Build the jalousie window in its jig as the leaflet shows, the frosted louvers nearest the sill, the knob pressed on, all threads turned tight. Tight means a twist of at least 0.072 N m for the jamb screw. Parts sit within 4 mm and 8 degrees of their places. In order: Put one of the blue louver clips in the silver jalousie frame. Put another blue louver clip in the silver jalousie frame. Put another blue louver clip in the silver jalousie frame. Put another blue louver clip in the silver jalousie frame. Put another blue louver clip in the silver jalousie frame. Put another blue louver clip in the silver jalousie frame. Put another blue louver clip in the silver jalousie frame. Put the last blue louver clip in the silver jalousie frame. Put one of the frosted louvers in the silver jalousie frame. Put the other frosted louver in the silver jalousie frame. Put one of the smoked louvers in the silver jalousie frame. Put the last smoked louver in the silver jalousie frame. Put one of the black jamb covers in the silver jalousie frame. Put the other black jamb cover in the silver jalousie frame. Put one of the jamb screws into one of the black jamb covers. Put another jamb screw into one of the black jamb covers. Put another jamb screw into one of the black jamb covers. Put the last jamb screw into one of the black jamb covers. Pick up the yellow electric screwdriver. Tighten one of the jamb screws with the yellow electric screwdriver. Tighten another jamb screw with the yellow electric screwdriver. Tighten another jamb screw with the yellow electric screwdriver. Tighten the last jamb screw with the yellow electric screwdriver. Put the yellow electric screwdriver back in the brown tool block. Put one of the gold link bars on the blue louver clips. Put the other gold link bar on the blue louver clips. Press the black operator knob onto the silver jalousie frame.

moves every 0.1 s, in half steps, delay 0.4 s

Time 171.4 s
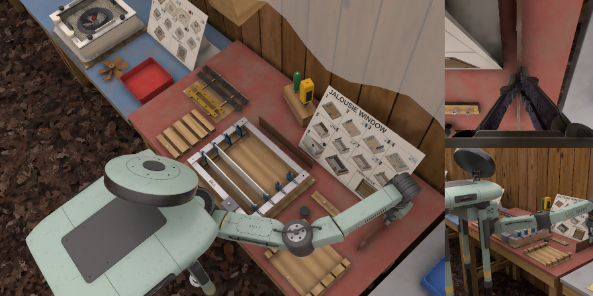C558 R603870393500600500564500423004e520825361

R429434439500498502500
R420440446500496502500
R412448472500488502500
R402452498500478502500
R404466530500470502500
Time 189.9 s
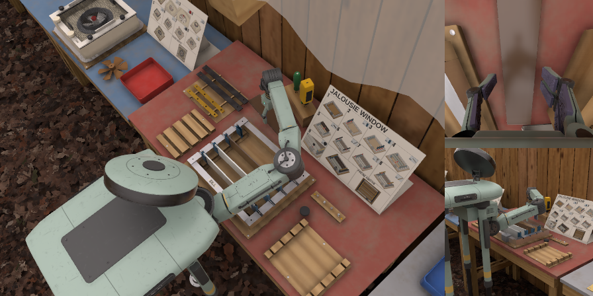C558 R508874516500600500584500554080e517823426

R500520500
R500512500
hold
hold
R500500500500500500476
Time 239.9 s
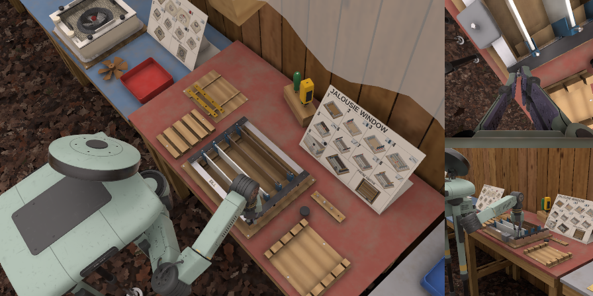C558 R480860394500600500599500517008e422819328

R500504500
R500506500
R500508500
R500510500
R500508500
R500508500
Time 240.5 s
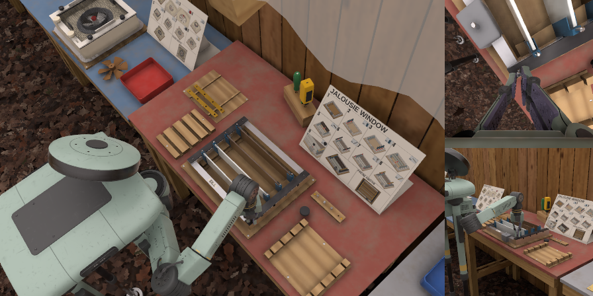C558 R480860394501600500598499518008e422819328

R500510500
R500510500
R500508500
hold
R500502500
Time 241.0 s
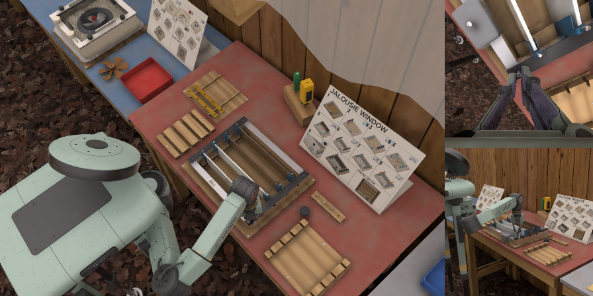C558 R480863394501600500598499517008e422820328

hold
hold
R500500500500500500515
hold
hold
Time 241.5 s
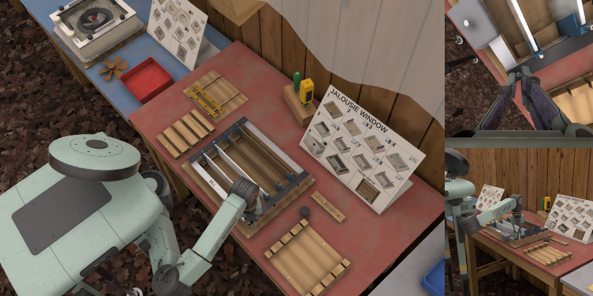C558 R480864394501600500598499517007e422821328

hold
hold
hold
hold
hold
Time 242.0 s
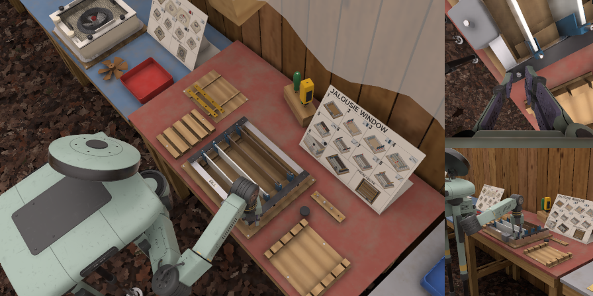C558 R480864394501600500598499517023e422821327

R511478502
R527460504
R560468510
R592486515
R608502517
R610512516
R610516518
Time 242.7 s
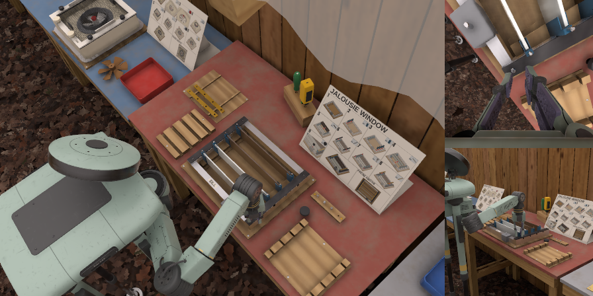C558 R485859395501600500598499517023e424819329

R610516518
R612516518
R612518516500500498500
R612518516
R612520518
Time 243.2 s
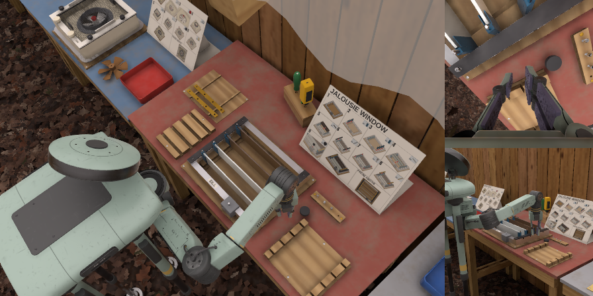C558 R516861400500600500598500518023e449818343

R602522516
R589524514
R566526509
R539524506
R518514501
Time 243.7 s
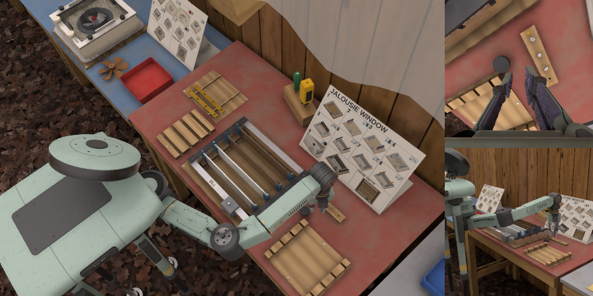C558 R543865404499600500598501518023e465821359

hold
R502502500
hold
R500502500
R500512500
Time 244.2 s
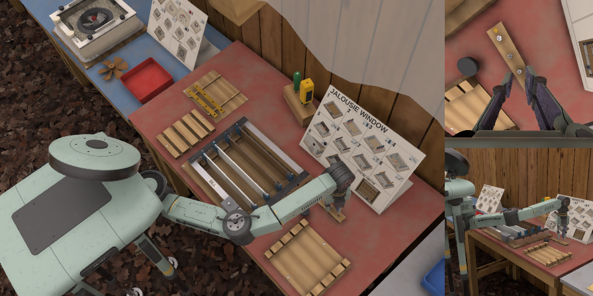C558 R555870406500600500598500517023e474825371

R500520500
R500522500
R500518500
R500510500
hold
hold
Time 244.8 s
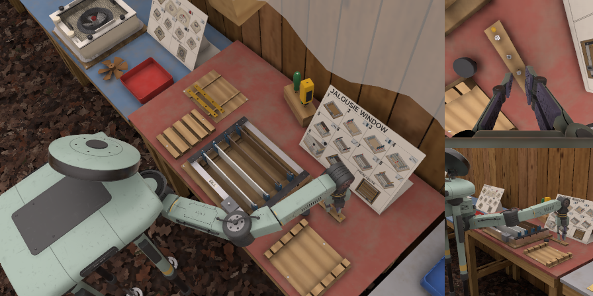C558 R556872406500600500598500518023e473826371

R500500500500500500477
hold
hold
hold
hold
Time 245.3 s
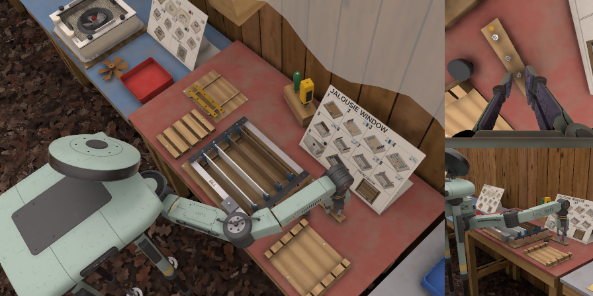C558 R556874406500600500598500517022e473827370

hold
hold
hold
hold
hold
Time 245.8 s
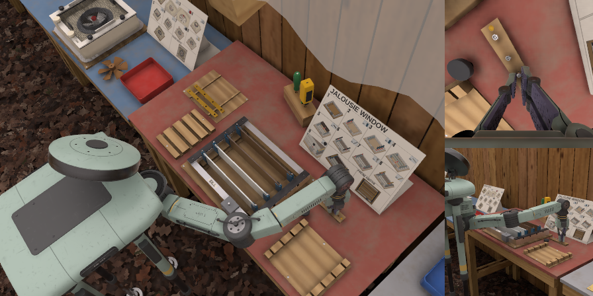C558 R556874406500600500598500517008e473827370

R500476502
R497452505
R483436523
R468438542
R454450564
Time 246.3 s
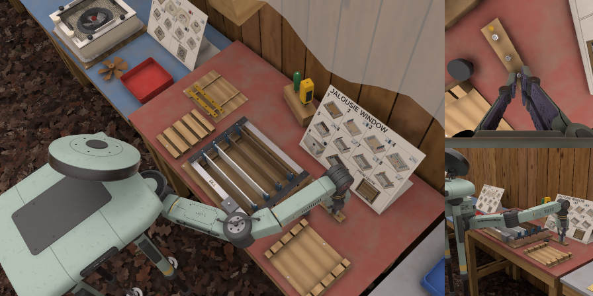C558 R556873406500600500598500517008e473826370

R445470574
R442484578
R442490578
R446498576
R454504564
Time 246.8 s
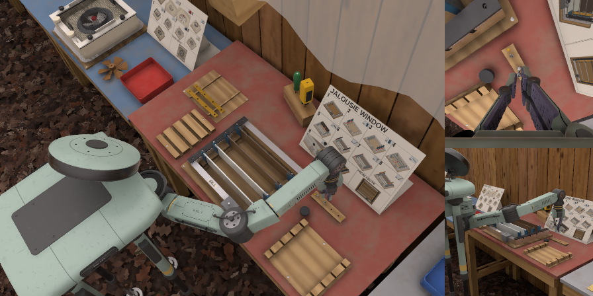C558 R546859419501600499598499518008e472818371

R467510546
R480514528
R492510511
hold
hold
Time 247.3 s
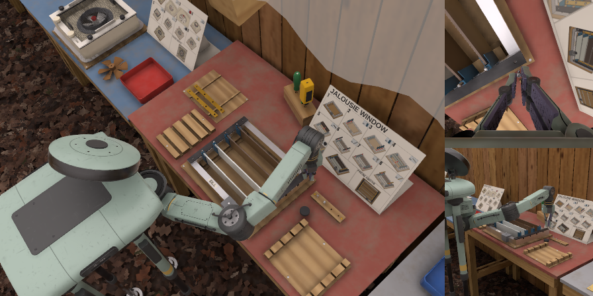C558 R533859436501600500598499518007e472817373

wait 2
R500502500
R500502500500500502500
R500506500
R500508500
R500508500
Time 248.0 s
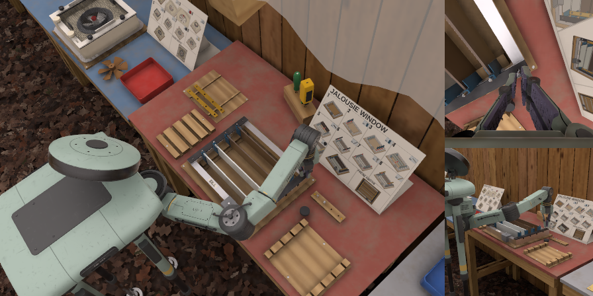C558 R532860438500600500598500518008e472817373

R500508498502500500500
R500510500
R500510500
R500510500
R500508500
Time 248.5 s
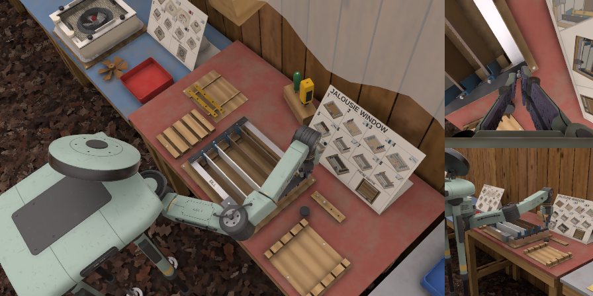C558 R532862438499600501598500518008e472818372

R500506500
hold
hold
R500502500500500500515
hold
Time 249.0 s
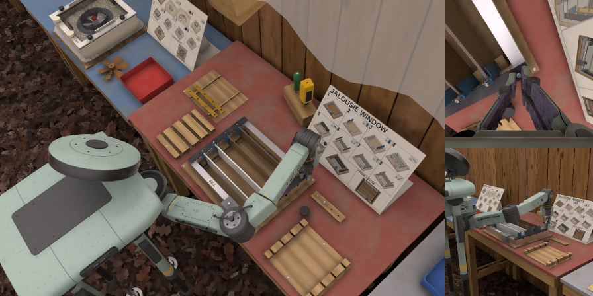C558 R532864438499600501598500517008e472819372

hold
hold
hold
hold
hold
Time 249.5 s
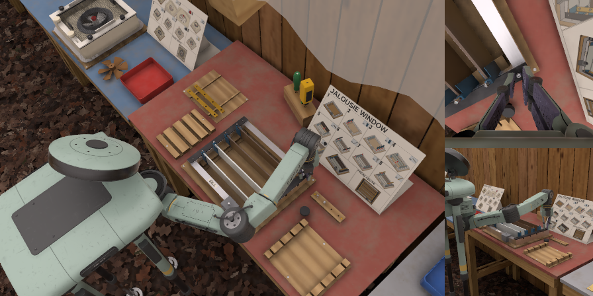C558 R532864438500600501598500517020e472820372

hold
R505484493
R513470482
R530478459
R544498436
R552516425498500500500
R554522422
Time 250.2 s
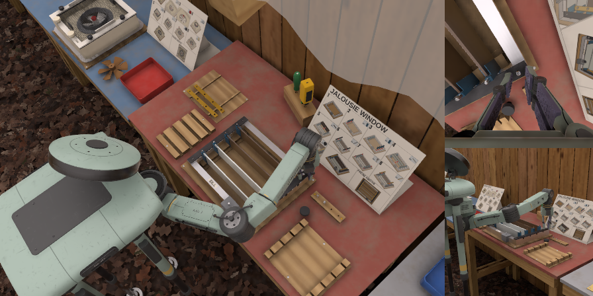C558 R533862437500600501598500517023e472819372

R548528433
R538530445
R525530466
R513526482
R505516493
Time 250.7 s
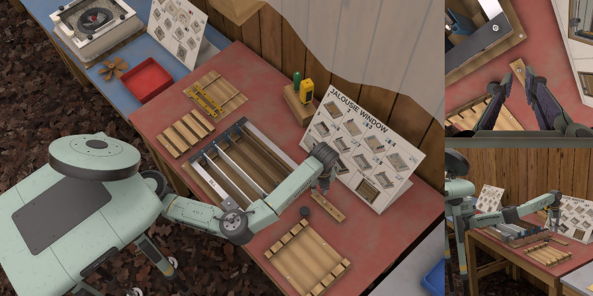C558 R545864419499600501598501517023e472820370

hold
R500500502500500498500
hold
R500500500
R500510500
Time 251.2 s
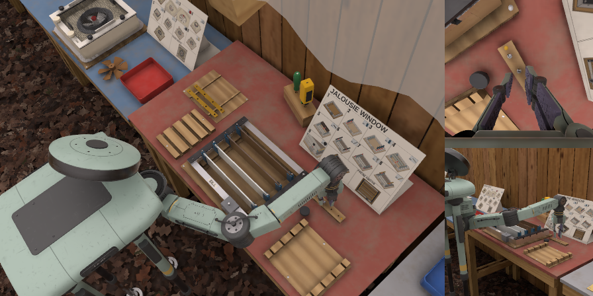C558 R550870412499600500598501518023e472824369

R500520500
R500522500
R500516500
R500508500
R500504500
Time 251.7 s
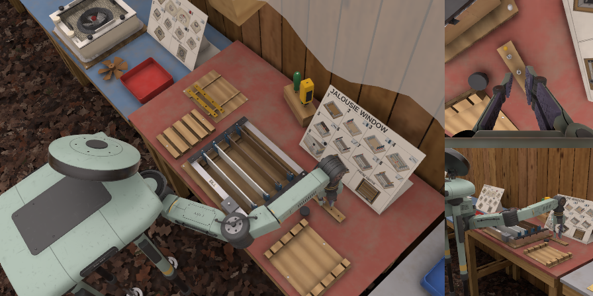C558 R550871413500600500598500518023e472825369

hold
R500500500500500500477
hold
hold
hold
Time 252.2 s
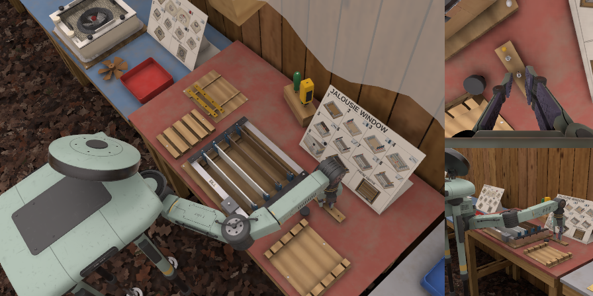C558 R550874413500600500598500518023e472826368

hold
hold
hold
hold
hold
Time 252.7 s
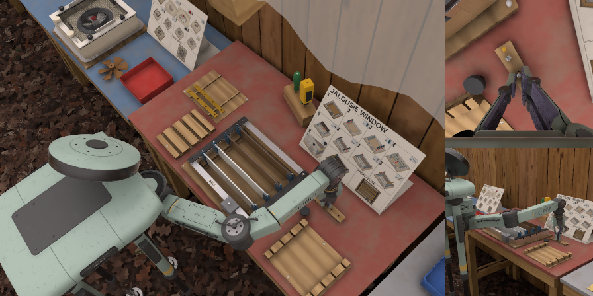C558 R550874413500600500598500517008e472826368

hold
R500474500
R498446500
R489418506
R473406510
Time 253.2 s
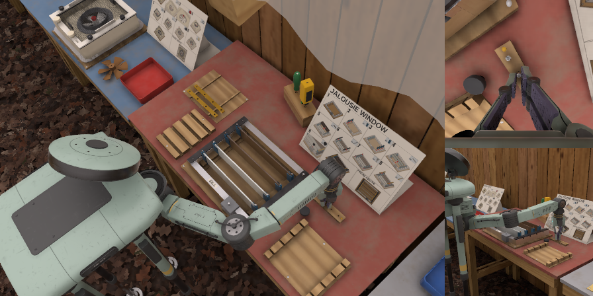C558 R550874413500600500598500517007e472826368

R451412520
R430428528
R412452535
R405476538
R399492539
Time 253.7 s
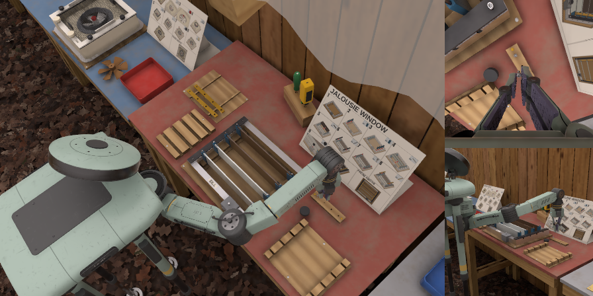C558 R546856414501600500598499517007e471819370

R395496541
R395498541
R399498541
R399500541
R397500541e492502489
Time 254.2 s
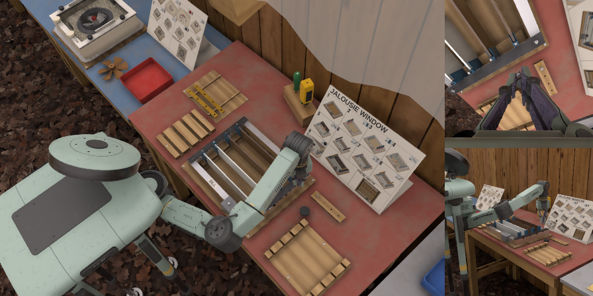C558 R518847425501600500598499518007e461810360

R397498541e501510494
R396498543
R394500544
R395500541e510500513
R397498541e521508519
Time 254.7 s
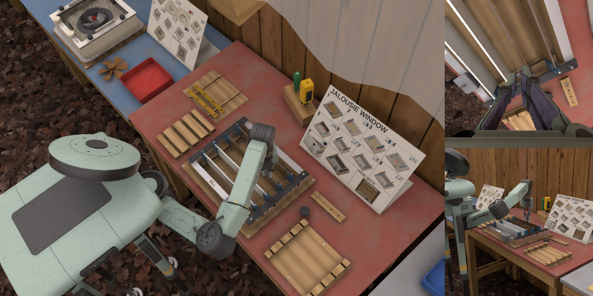C558 R494847435501600500598499518007e457808356

R398498543e516492526
R396498543e522492535
R397498541e529496544
R399500541e522482547
R397502541e524478559
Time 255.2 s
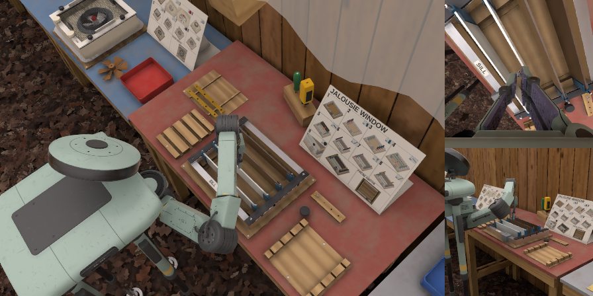C558 R466846446501600500598499518007e458808358

R397512541e536490571
R401526540e549510589
R424544533e555534588
R445558523e540532569
R468554513e520518535
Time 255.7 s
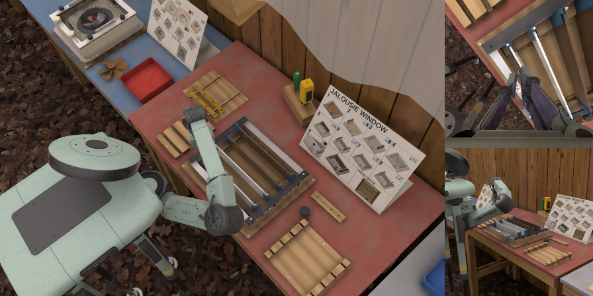C558 R436847458501600500598499518007e466802375

R485542507
R494522503
hold
R500500500
hold
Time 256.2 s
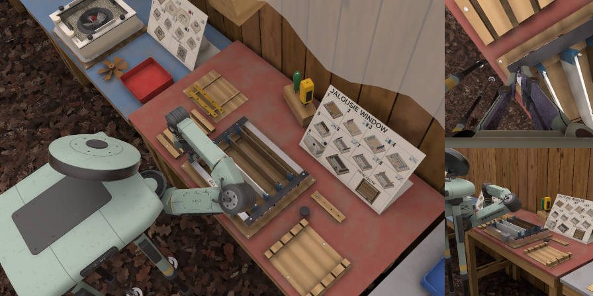C558 R423859463500600500598500517007e474807389

hold
R500502500502500500500
R500504500504500499500
R500506500
R500508500
R500508500
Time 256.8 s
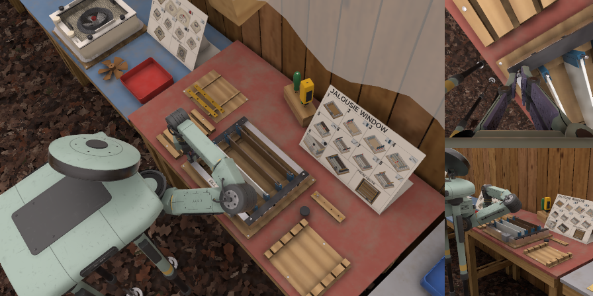C558 R423860463500600500598500517007e474807389

R500508500
R500508500
R500510500
R500510500
R500508500
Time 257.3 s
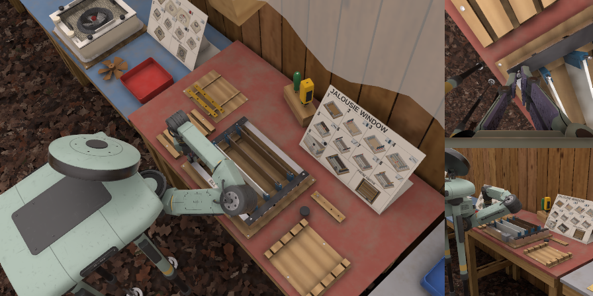C558 R423862463500600502598499518007e474808388

hold
hold
R502502500500500500515
hold
hold
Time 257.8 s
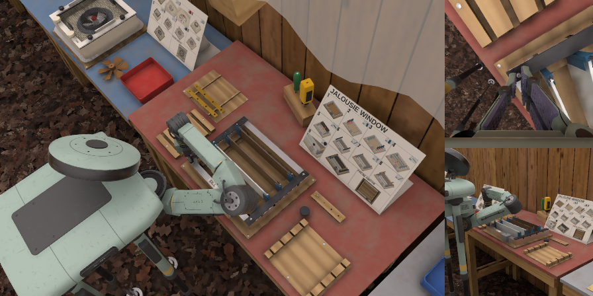C558 R423864463500600502598499517007e475809388

R498502500
hold
R500500500
hold
hold
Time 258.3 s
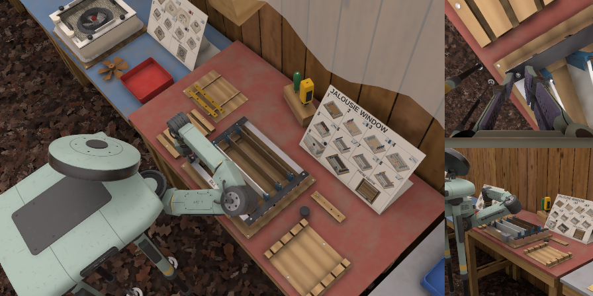C558 R423864463500600502598499517022e475809388

hold
R500474500
R502446500
R512424496
R525412490
R548418482
R571438474
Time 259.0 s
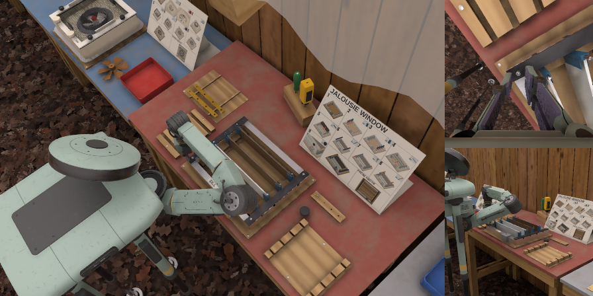C558 R423861463500600502598499517022e474809388

R590464467498500500500
R599488463e481522434
R601504463e463502425
R603508463e462500429
R601510463e462494441
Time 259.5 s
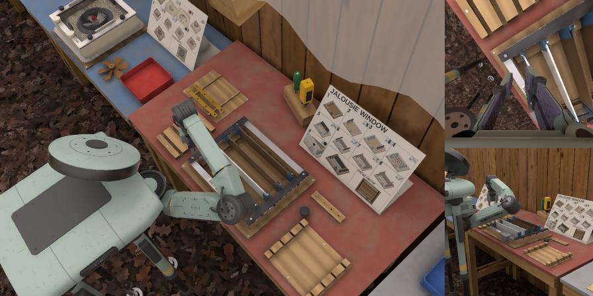C558 R438840458500600502598500518023e472811379

R601512463e473504456
R603512461e476502465
R603514463e479500473
R603512463e487504480
R601512463e496510490
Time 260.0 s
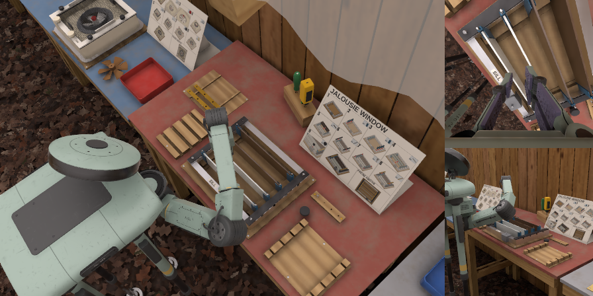C558 R465842448499600502598500518023e464812362

R601512463498500498500e493492497
R603512463e496490501
R603510463
R601512463
R602514465
